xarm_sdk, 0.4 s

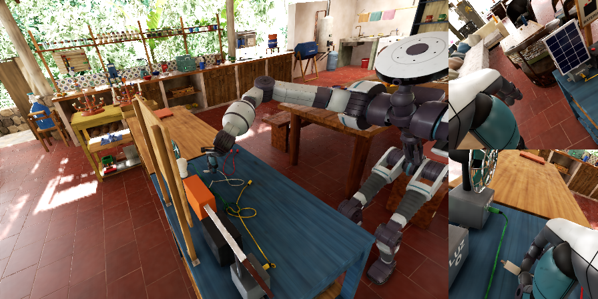R 832 -490 35, 20 -1 -98, -20 -98 -3, 0, tips 24 45 134, 28 64 136, 9 56 79. L 657 356 381, 0 0 -100, -100 0 0, 119, tips 21 14 152, 30 -130 154, 6 -130 154. Base. Camera 1157 395 676, -37 -79 -48, -87 48 -11
right.set_servo_cartesian([832.1, -489.6, 34.7, -178.5, -11.4, -11.8])
right.set_gripper_position(0)
right.move_thumb(23.6, 45.2, 133.8)
right.move_index(27.8, 64.2, 135.5)
right.move_middle(8.5, 55.7, 79.0)
left.set_servo_cartesian([657.4, 355.6, 381.3, -179.9, 0.0, -90.0])
left.set_gripper_position(850)
left.move_thumb(21.5, 13.7, 151.9)
left.move_index(29.9, -129.6, 153.6)
left.move_middle(5.8, -130.1, 154.5)
base.move(0.0, 0.0, 0.0)

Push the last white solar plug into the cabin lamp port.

right.set_servo_cartesian([859.8, -488.7, 36.6, -178.6, -5.2, -4.5])
right.set_gripper_position(4)
right.move_thumb(24.2, 50.1, 131.7)
right.move_index(28.4, 59.7, 132.6)
right.move_middle(8.5, 55.7, 79.2)
left.set_servo_cartesian([657.5, 355.6, 381.2, -179.9, 0.0, -90.0])
base.move(0.1, 0.0, 0.0)
